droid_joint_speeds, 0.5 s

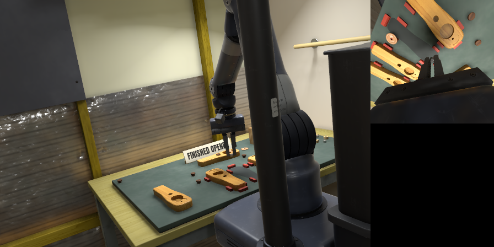R joints 12 23 109 0 48 20, 396 -70 90, 0 -1 -100, 52 86 0, 11. Torso joints 519. Base. Camera -515 540 437, 88 -44 -20, -47 -87 -15

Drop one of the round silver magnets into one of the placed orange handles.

[-0.38, -0.23, 0.33, 0.00, -0.10, 0.38, 0.93, 0.000, 0.000, 0.000, 0.000]
